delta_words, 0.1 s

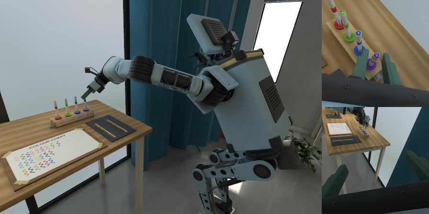R 223 172 1236, -91 24 -33, -40 -36 84, 110. L -406 350 913, -71 71 -2, -2 0 100, 26. Base. Camera 472, 2 40 92, 100 -6 0

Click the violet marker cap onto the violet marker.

R right 0 L right 22 up 23 away 1 tipaway 0 open 7 B500500500
